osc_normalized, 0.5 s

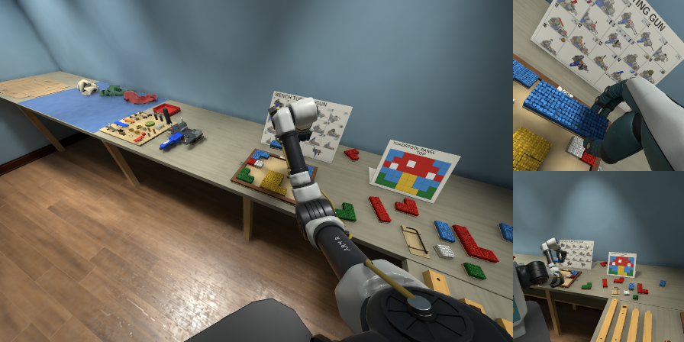R 583 -458 186, 1 0 -100, 67 -75 0, 34, tips 15 22 124, 24 71 125, 6 71 125, -10 43 56, -22 42 51. Base. Head -26 38. Camera 124 -42 600, 64 -34 -69, -43 -90 5

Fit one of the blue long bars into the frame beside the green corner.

[0.263, 0.414, -0.458, 0.003, 0.007, -0.025, 0.60, 0.000, 0.000, 0.000, 0.000, 0.000, 0.000, 0.000, 0.000, 0.000, 0.000, 0.000, 0.000, 0.000, 0.000, 0.000, 0.000, 0.000, 0.000, 0.000, 0.000]
